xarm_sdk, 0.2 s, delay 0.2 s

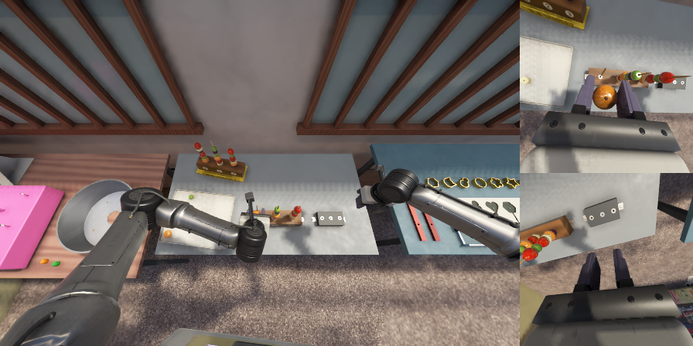R 436 -355 318, 0 0 -100, 0 -100 0, 24. L 361 33 305, 63 1 -78, 1 -100 1, 37. Base. Head 6 64. Camera 221 6 940, 43 4 -90, 10 -99 0
right.set_servo_cartesian([435.8, -354.6, 318.1, 180.0, 0.0, 0.0])
right.set_gripper_position(218)
left.set_servo_cartesian([361.0, 33.3, 305.4, 179.6, -38.8, 1.1])
left.set_gripper_position(333)
base.move(0.0, 0.0, 0.0)
head.move(5.8, 64.3)

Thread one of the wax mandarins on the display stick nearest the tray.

right.set_servo_cartesian([436.0, -354.5, 318.0, 180.0, -0.1, 0.0])
left.set_servo_cartesian([394.9, 36.0, 304.6, 179.6, -38.9, 1.1])
left.set_gripper_position(288)
base.move(0.0, -0.1, 0.0)
head.move(5.9, 64.3)
